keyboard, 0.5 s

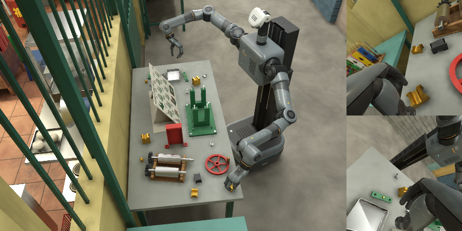R -104 1343 1869, -24 94 -25, 96 19 -22, 26, tips 17 25 124, 25 68 125, 6 68 124, -14 68 121. L 192 1487 862, -1 100 0, 79 1 61, 48, tips 17 -14 123, 27 -79 124, 6 -79 124, -13 -40 67. Base. Camera 1547, -7 73 68, 100 9 0

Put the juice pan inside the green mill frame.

R> a12 f32 w23 k2 e18 l9 x1
